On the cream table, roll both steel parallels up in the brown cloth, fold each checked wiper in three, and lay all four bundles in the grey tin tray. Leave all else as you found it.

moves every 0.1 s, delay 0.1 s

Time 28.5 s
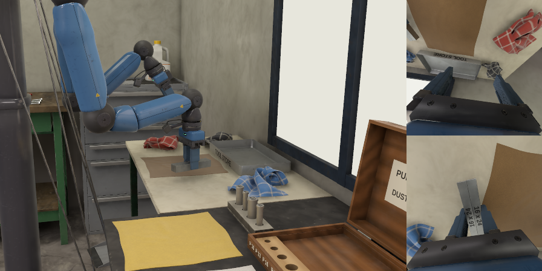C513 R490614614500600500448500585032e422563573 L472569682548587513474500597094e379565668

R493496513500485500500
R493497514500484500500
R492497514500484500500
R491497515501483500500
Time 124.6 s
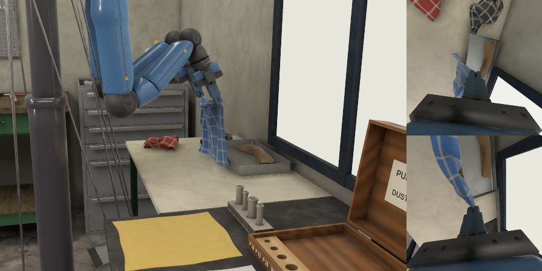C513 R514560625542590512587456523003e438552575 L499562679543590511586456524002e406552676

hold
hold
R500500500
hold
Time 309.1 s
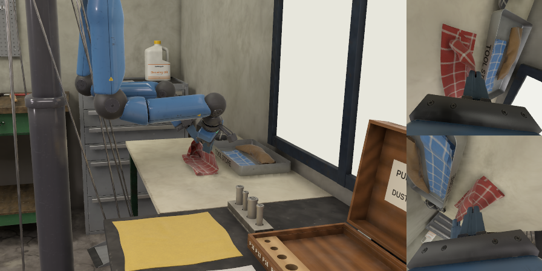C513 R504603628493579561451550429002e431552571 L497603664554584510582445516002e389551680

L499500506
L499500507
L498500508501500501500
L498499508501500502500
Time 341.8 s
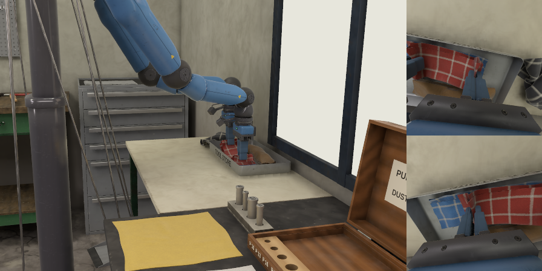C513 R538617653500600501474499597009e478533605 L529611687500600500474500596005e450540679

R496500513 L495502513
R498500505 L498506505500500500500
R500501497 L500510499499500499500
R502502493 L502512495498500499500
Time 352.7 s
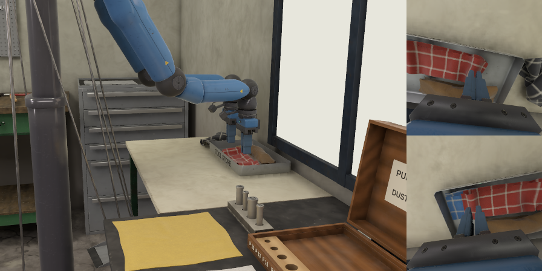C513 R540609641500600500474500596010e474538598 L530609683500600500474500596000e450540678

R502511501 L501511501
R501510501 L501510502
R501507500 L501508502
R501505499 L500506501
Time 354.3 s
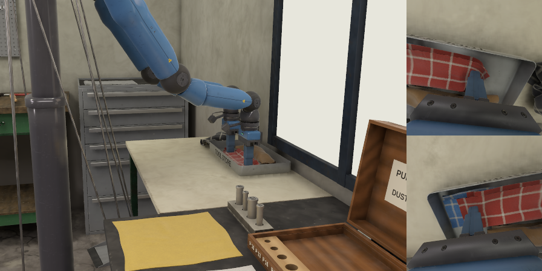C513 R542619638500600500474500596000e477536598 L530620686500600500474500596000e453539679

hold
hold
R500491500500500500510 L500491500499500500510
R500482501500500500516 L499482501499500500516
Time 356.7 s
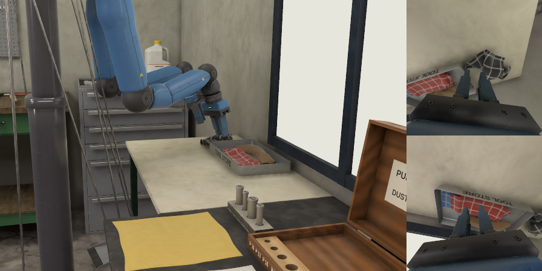C513 R519593648527596507437512577022e449550587 L501595716533594508523484596022e410552677

L498504497506505498500
L498504497507506497500
R500500500 L498505497508507497500
L498506497509507497500
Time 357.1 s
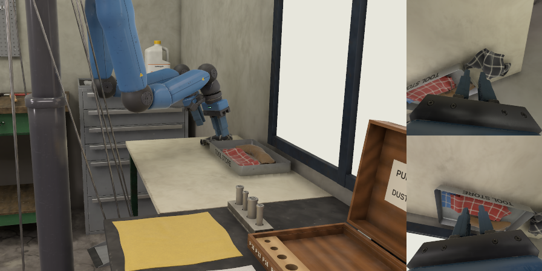C513 R519593648527596507437512577022e449550587 L500597715537592514529474592022e405552675

L498506497509508496500
L498506497509509496500
L499507496510509496500
L499507496511509496500
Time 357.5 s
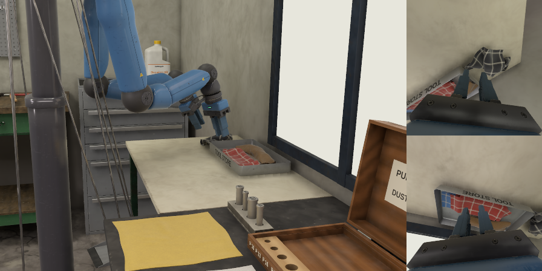C513 R519593648527596507437512577022e449550587 L499599713544587521538460583026e398552673

L499507497510509496500
L500507497510509496500
L501507498510508496500
L501507499511507497500
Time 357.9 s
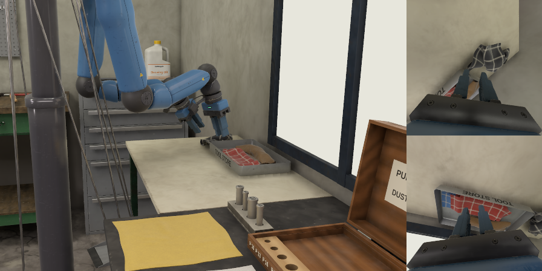C513 R519593648527596507437512577022e449550587 L499603712554580527546445570026e392551671

L501508501513506497500
L503508502515504497500
L504508502516504496500
L505508501515504496500
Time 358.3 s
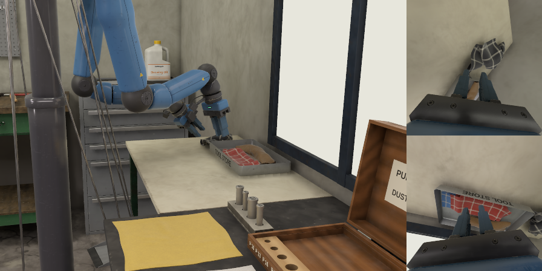C513 R519593648527596507437512577022e449550587 L500606712560570537548430553026e388550671

L505509501513504497500
L506509502510503498500
L507509503506502499500
L508509504
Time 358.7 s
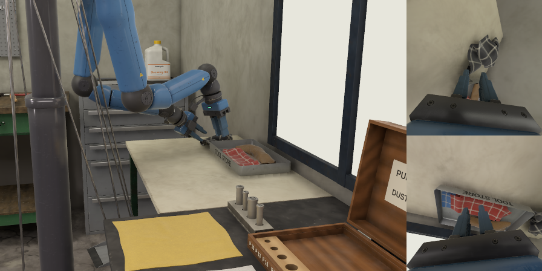C513 R519593648527596507437512577022e449550587 L502610712566560546547420536026e389550673

L509510507501500500500
L511510509
L511508508
L508506507
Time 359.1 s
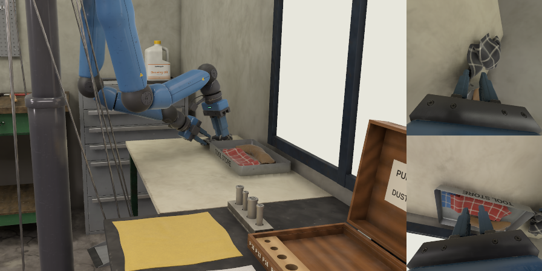C513 R519593648527596507437512577022e449550587 L506614715567557547547418532026e394551673

L504503504
hold
hold
hold
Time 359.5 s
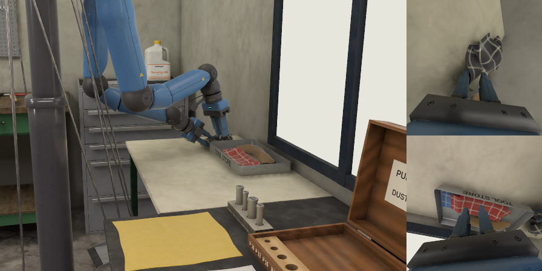C513 R519593648527596507437512577022e449550587 L509617717567557547547418533026e398552674

hold
L500500500500500500474
hold
hold
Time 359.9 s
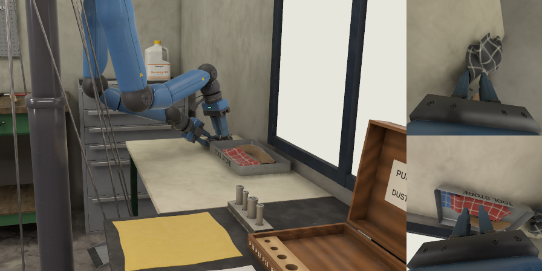C513 R519593648527596507437512577022e449550587 L509616717567557547547418533026e398552674

L499499500499499500500
hold
L500500500500500500500
hold
hold
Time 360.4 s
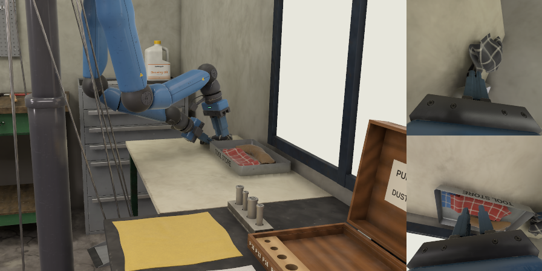C513 R519593648527596507437512577022e449550587 L509616717567557547547418533002e398552674

hold
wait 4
R499498498499496499500 L497495500499501501500
R498496496499493498500 L495490499499502502500
R496494494499490498500 L493486499499502502500
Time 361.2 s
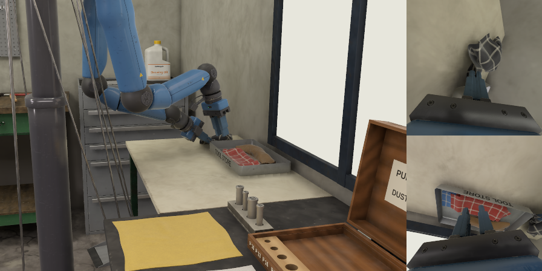C513 R519593648527596507436513575022e448550587 L509616717567558547547419534002e397552674

R496492493498488497500 L492483500498503503500
R496492493497487497500 L491481499498503503500
R495492492497486497500 L490480499498503503500
R496492492498487496500 L488480500498504503500
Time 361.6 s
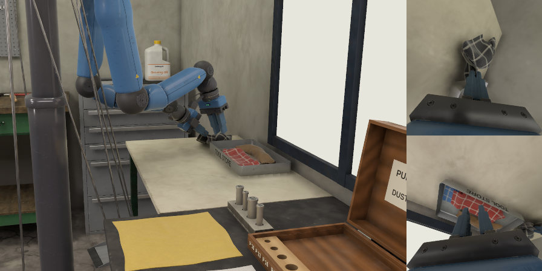C513 R517590645530595509424518563022e445551583 L505608717566562542552421533002e392551672

R496491493498487496500 L487479499498504503500
R495490493498487495500 L485478499498504503500
R495490492498487495500 L483477499498504503500
R495490492498486495500 L481475499499504503500
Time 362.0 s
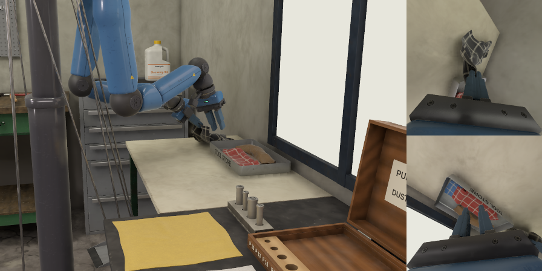C513 R515586641534593513413526543022e441552579 L498598717565567535558426532002e386550669

R494490492498486494500 L481475499499505503500
R494490493497486494500 L483475499498505503500
R495490493497486495500 L486475498498505503500
R496490493498486494500 L490476495499506503500
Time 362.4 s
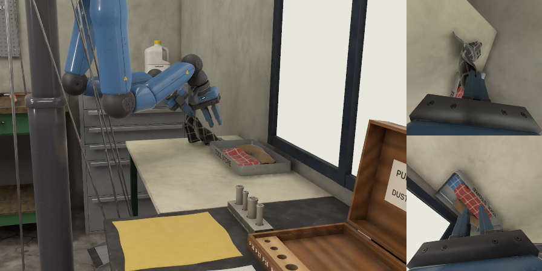C513 R512581638539591517409535521022e437552574 L490586716565570529564429529002e381548664

R496490493498486493500 L493476493499507502500
R496490493498486493500 L496474488500508502500
R496490493498486493500 L498473483500508501500
R496490493498486493500 L500474480499509501500
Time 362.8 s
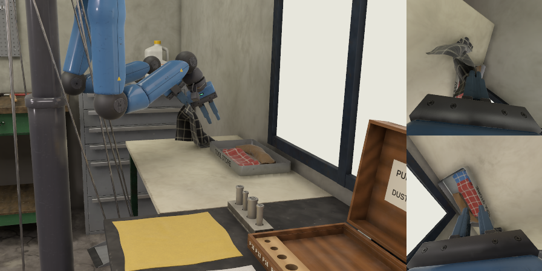C513 R510577635543588522410543503022e432552569 L487576713565573522569431523002e380547661

R496490494498486493500 L502476478499510501500
R496491496498487493500 L504478476500509501500
R496492496498488493500 L505481475500509501500
R497492498498490494500 L506485476499509501500
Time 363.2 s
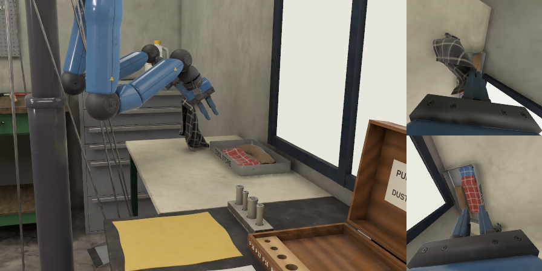C513 R508572632547583529418553480022e427552565 L488565702566574512573433512002e380548664

R497492499499491494500 L508489475499508501500
R497492500499491494500 L512491472500508500500
R497493500499492494500 L515492470500509500500
R497493501499492494500 L516493469500508500500
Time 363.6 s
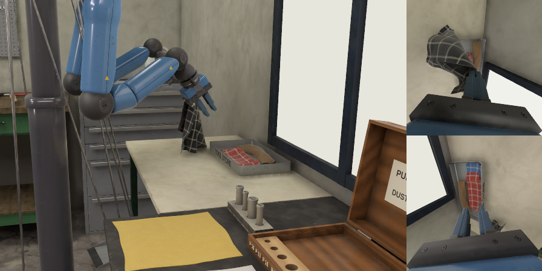C513 R507569632550580534427560467022e423551561 L492560689567574503574433503002e381549669

R497493501499492494500 L516494467500508500500
R497494500499493495500 L516494469500507500500
R497495500499494496500 L515495472499506500500
R498495501499495496500 L512496477499506500500
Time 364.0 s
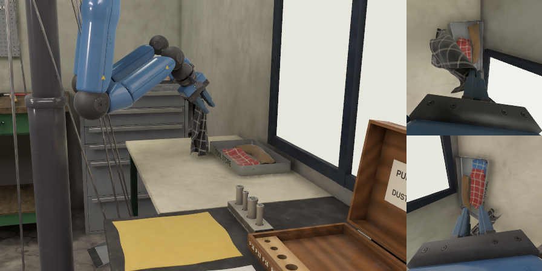C513 R506566632552576538436565459022e420550559 L498557677567574497574433496002e388550674

R499496501499496497500 L509497483500505500500
L505498491
hold
hold
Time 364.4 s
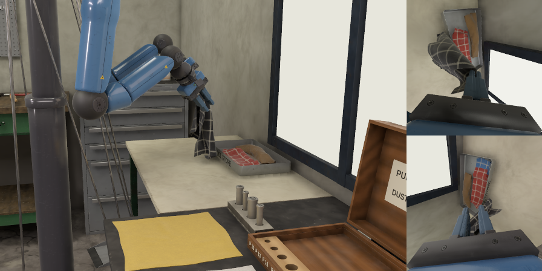C513 R505565633553575540441567454022e420550558 L502556669566574492574433491002e393551676

hold
hold
hold
hold
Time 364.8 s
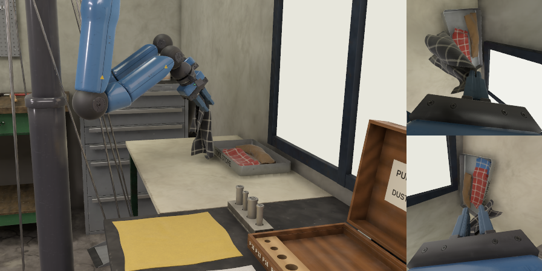C513 R505565633553575540441567455022e420550558 L501556669566574492574433491002e393551676

hold
hold
hold
R496500504502497499504 L501505501
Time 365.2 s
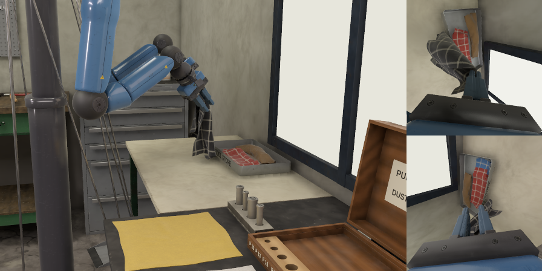C513 R505565633553575540441567455022e420550558 L501556669566574492574433491002e393551676

R491501509503494497500 L502511501500500499500
R488501513504491496500 L502515501500500498500
R486501515505489495500 L502518502
R485502516506489495500 L503519502500500498500
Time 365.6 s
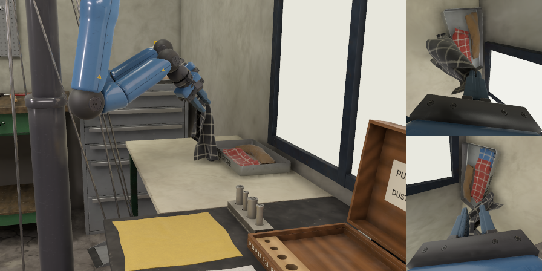C513 R501565637552570549449571452026e418549555 L502561670567573492573432492002e390551676

R486502516506490496500 L503518502
R489501513505491496500 L502515502500500499500
R491501509503493497500 L502511501500500499500
R495500505502496499500 L501506501
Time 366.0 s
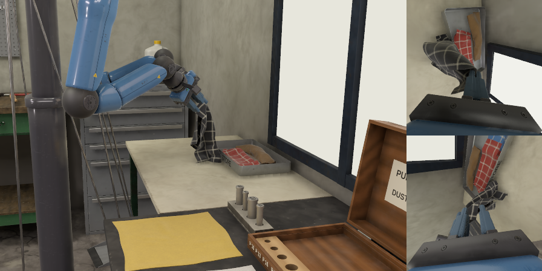C513 R496566644548562561461578451026e415548551 L504569670569572492572431492002e387550676

hold
L499500500
hold
hold
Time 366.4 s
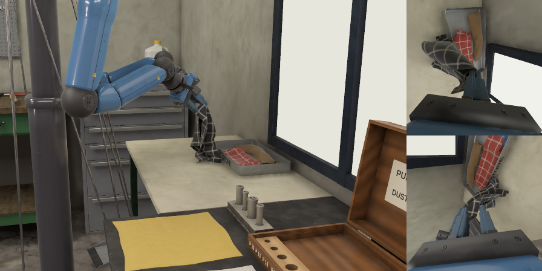C513 R495566645547561563463579451026e414547550 L504570671569572492571430492002e386550676

hold
hold
hold
hold
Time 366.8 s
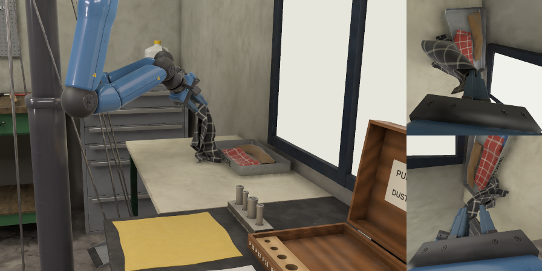C513 R495566645547561563463579451026e414547550 L504570671569572492571430492002e386550676

hold
hold
hold
hold
hold
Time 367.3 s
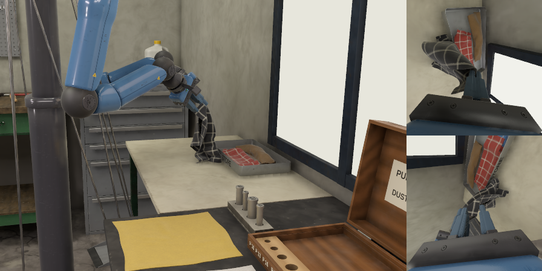C513 R495566645547561563463579451026e414547550 L504570671569572492571430492002e386550676

hold
hold
hold
R500500497502503501504 L501500497
R500501494504505502500 L502500494
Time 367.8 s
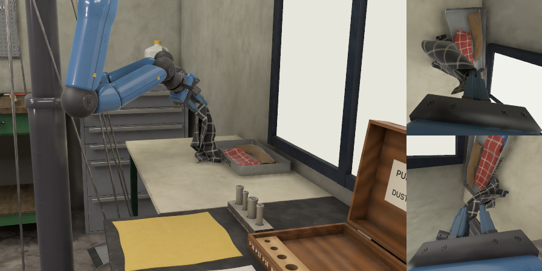C513 R495566645547561563463579451026e414547550 L504570671569572492571430492002e386550676

R499502491506507502500 L502500492
R499502488507508503500 L503500491
R500502487508509504500 L503499490
R501502487509511504500 L503499489
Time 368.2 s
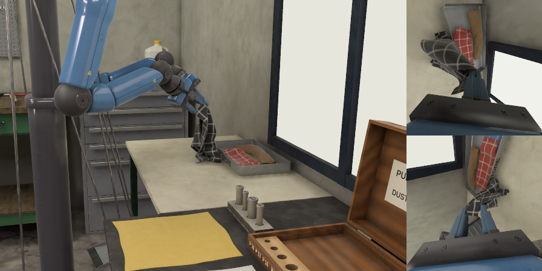C513 R495567641551558563456581462030e410545547 L505570667569572492571430492002e388550677

R500503486509511504500 L504499488500501500500
R500503486509511504500 L504500488
R500503487509512504500 L504500487
R500502488509511504504 L504500487
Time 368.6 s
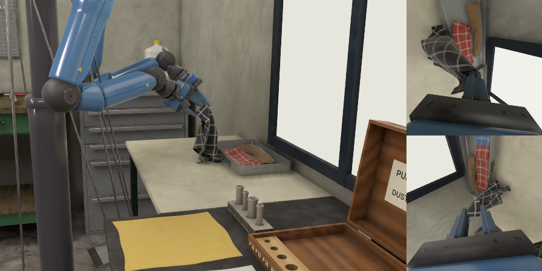C513 R495568635559552562446582482030e404542541 L506570662569572492571430491002e390551678

R500502489509510504500 L504500488
R500502491509511504500 L504499488
R499502493510510504500 L504499487
R500501495511509504500 L504500487
